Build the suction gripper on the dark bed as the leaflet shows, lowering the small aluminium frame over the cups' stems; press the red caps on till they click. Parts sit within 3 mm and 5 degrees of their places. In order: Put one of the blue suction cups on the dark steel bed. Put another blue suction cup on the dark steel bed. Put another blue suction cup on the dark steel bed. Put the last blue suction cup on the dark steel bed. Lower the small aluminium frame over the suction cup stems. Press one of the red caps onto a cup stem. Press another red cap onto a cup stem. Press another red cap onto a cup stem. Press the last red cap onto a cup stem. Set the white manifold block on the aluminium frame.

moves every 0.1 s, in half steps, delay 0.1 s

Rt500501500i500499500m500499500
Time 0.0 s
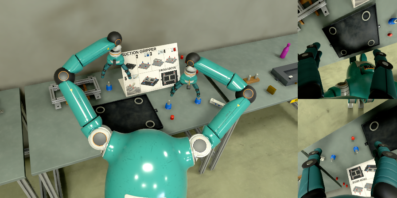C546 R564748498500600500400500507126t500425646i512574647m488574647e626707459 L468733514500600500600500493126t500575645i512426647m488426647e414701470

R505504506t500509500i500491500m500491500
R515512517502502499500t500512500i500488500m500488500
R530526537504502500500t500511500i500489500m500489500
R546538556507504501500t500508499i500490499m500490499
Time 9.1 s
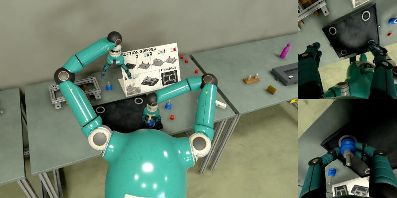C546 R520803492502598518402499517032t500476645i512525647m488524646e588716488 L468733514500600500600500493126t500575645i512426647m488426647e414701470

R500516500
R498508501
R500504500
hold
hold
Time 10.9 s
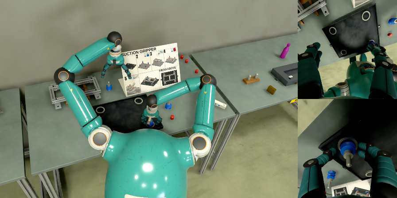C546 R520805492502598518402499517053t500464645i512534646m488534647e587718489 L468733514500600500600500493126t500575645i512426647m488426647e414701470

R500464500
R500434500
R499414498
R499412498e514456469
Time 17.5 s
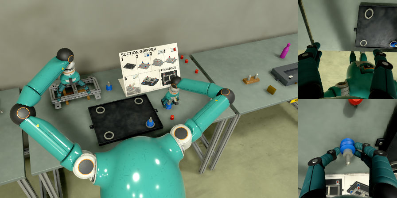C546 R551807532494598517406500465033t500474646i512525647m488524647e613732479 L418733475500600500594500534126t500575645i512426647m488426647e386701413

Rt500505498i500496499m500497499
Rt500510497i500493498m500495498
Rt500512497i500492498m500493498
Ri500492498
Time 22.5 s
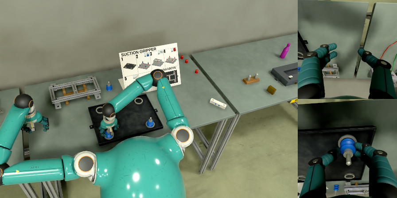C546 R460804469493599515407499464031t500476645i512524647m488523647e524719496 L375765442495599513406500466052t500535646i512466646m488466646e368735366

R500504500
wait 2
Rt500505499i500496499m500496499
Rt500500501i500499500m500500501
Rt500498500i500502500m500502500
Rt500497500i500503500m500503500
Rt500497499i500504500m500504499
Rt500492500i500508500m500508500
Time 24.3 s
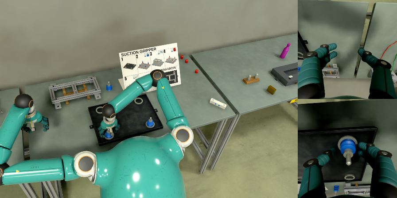C546 R460802469493599515407499464053t500464646i512535647m488534647e525717495 L375765442495599513406500466052t500535646i512466646m488466646e368735366

R513416505t500504500i500496500m500496500e541460494
R537410514t500505500i500495500m500495500e563460497
R564420523t500505500i500495500m500495500e588464504
R586442533t500505500i500495500m500495500e605478509
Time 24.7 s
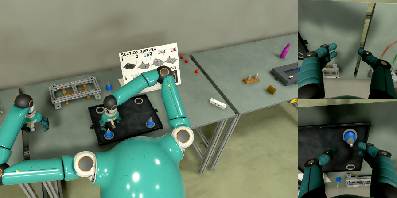C546 R466785471493599515407498464047t500468646i512531647m488531647e538708494 L375765442495599513406500466052t500535646i512466646m488466646e368735366

R600466540497502499500t500505500i500495500m500495500e617494510
R603480543t500503499i500497499m500498499e622506506
R605486542t500502500i500497500m500497500e623514498
R605486542t500503499i500497499e622520488
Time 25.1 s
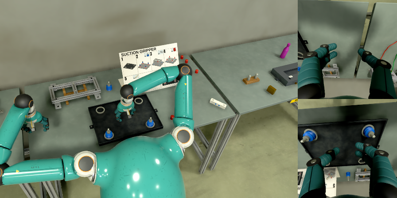C546 R487777480492599514406498465037t500472645i512527646m488527646e566709495 L375765442495599513406500466052t500535646i512466646m488466646e368735366

R606486544t500501500i500499500e622524477
R606486544t500503500i500497500m500498500e617528468
R605484542t500500501i500501500m500500501e610532458
R605486542498502496500m500501500e605536451
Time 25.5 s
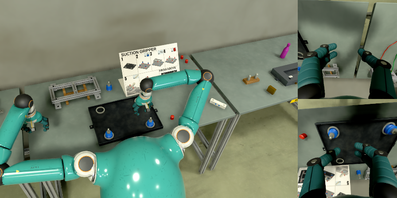C546 R511774489493599514406498465033t500475645i512524646m488525647e593715488 L375765442495599513406500466052t500535646i512466646m488466646e368735366

R605486542i500501500m500501500e596538445
R605484542t500499500e589538439
R605484542
R605486542
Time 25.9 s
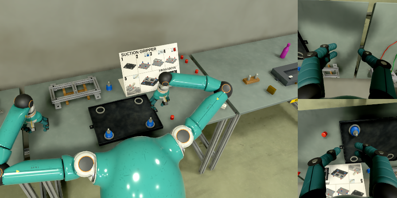C546 R535770498494599513406499466035t500474646i512525646m488526647e613724474 L375765442495599513406500466052t500535646i512466646m488466646e368735366

R604486544
R602484543
R600486540
R586488533
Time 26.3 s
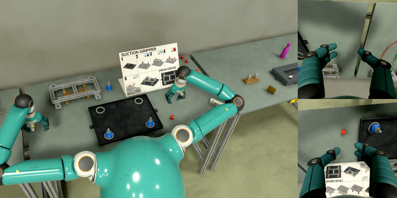C546 R558767508494599513406499466035t500473646i512525646m488526647e624731461 L375765442495599513406500466052t500535646i512466646m488466646e368735366

R568490528
R544494519
R526496512499502498500
R511498506
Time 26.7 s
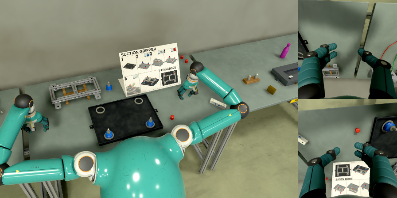C546 R571765513494599513406499466035t500473646i512525646m488526647e626733457 L375765442495599513406500466052t500535646i512466646m488466646e368735366

hold
R500500500
hold
B501500499
B507497490
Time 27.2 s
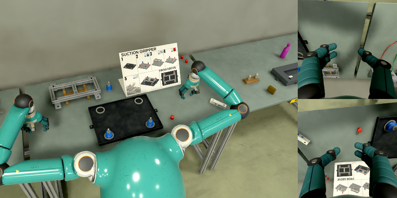C546 R573765513495599513406500467035t500473646i512525646m488526647e626733457 L375765442495599513406500466052t500535646i512466646m488466646e368735366

B519492474
B531487457
B540483445
B545480438
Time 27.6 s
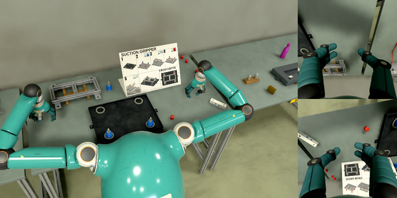C546 R588765518497599514402500478035t500473646i512525646m488526647e634733456 L383765470497599514403500478052t500535646i512466646m488466646e368735395

B545480437
B541482443
B533485454
B522490469
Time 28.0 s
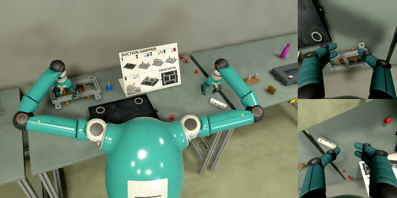C546 R611765522499599514400499495035t500473646i512525646m488526647e646733452 L401765511499599514400500495052t500535646i512466646m488466646e373735439

B509496486
hold
hold
hold
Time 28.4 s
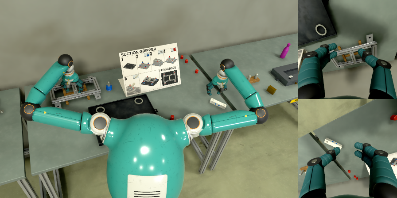C546 R614765521499599514400499498035t500473646i512525646m488526647e648733451 L404765515500599514400500497052t500535646i512466646m488466646e374735445

hold
hold
hold
hold
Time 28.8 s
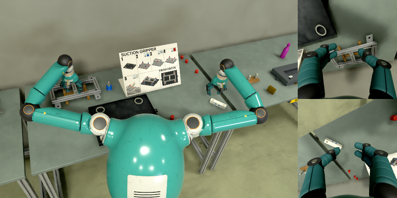C546 R614765521499599514400500498035t500473646i512525646m488526647e648733451 L404765515500599514400500497052t500535646i512466646m488466646e374735445

L510504513
L522508529
L542516553500498500500
L560522573502496499500
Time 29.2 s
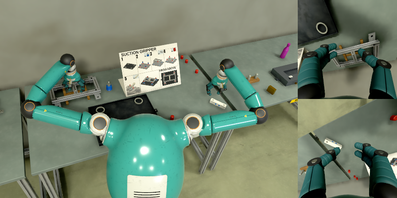C546 R614765521499599514400500498035t500473646i512525646m488526647e648733451 L409767522499599514400500497052t500535646i512466646m488466646e376731451

L570526584
L572526590502498499500
L573526592503496501500
L574526594504496500500e553472595
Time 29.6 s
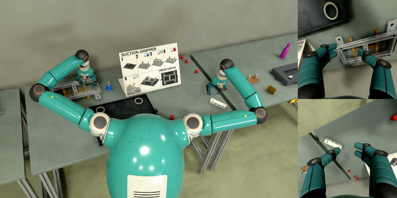C546 R614765521499599514400500498035t500473646i512525646m488526647e648733451 L425772542499599515400499494052t500535646i512466646m488466646e384724472

L574528594e561476593
L572530590504498498500
L569540587504496498500
L565548583
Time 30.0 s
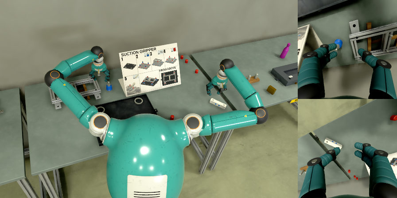C546 R614765521499599514400500498035t500473646i512525646m488526647e648733451 L441780562499599516400500491052t500535646i512466646m488466646e397721492

L553554566503498501500
L537554547503498501500
L518542525
L507528510
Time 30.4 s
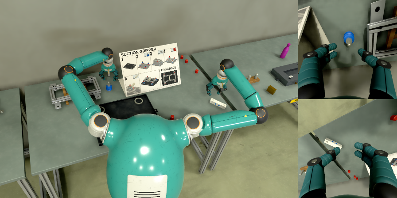C546 R614765521499599514400500498035t500473646i512525646m488526647e648733451 L450791573498599517400500490052t500535646i512466646m488466646e407725503

L501514502
L500504500
hold
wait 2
L491500495
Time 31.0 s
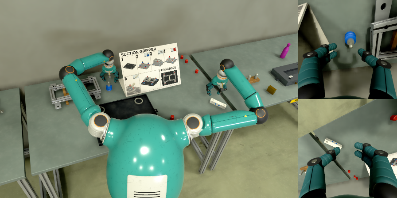C546 R614765521499599514400500498035t500473646i512525646m488526647e648733451 L450793573498598517400500490052t500535646i512466646m488466646e407726504

L484506490
L485524491
L491542495t500496500i500504500m500504500
L497550499t500495500i500505500m500505500e497514503
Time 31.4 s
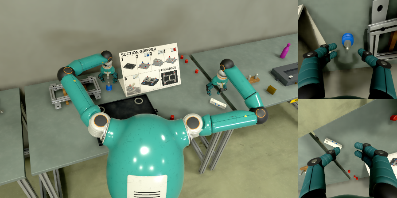C546 R614765521499599514400499498035t500473646i512525646m488526647e648733451 L447796571498598517400500490052t500535646i512466646m488466646e404728502

L500546500t500495500e500512504
L502534499499500498500t500495500i500505500m500505500e500512504
L502522499t500495500i500505500m500505500e498508501
L500510500t500495500i500505500m500505500e501502502
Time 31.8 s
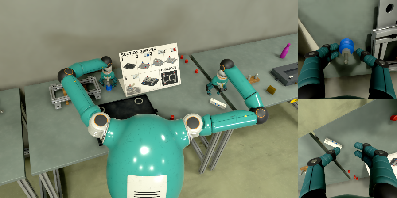C546 R614765521499599514400500498035t500473646i512525646m488526647e648733451 L447805571499599517400500490041t500530646i512472647m488472647e404731504

Lt500495500i500505500m500505500
Lt500495500i500505500m500505500
Lt500499500i500505500m500501500
Lt500497499i500502500m500502500
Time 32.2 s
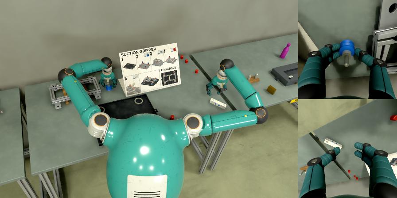C546 R614765521499599514400500498035t500473646i512525646m488526647e648733451 L447806571499599517400500490033t500526646i512476647m488475647e404730504

Lt500493498i500504499m500505499
Lt500488497i500506498m500508498
Lt500489497i500507498
Lt500488497i500508498m500509498
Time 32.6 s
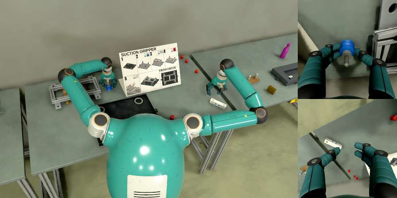C546 R614765521499599514400500498035t500473646i512525646m488526647e648733451 L447806571499599517400500490031t500524646i512477647m488476647e404730504

hold
L500498500
L502484499t500489497
L504464498
L516434492500504500500
L532414483500508500500
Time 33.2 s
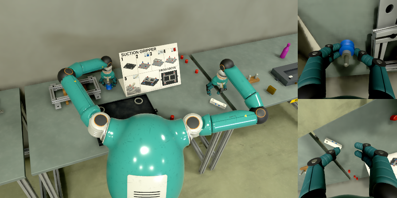C546 R614765521499599514400500498035t500473646i512525646m488526647e648733451 L448800571499599517400500491031t500524646i512476647m488476647e404727502

L554416469501516502500
L577430456500522500500
L594454446500526500500e528466503
L601476442500528500500
